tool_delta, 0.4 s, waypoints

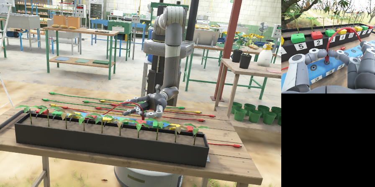R 51 491 1055, -54 21 -82, -83 0 55, 0, tips 0 -15 158, 30 105 171, 0 8 160, -30 105 171. Base. Camera 572, 3 34 94, 100 -9 0

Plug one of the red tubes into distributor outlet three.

R492501497500500500499t500505498i500497502m500493496r500497502 B500500500
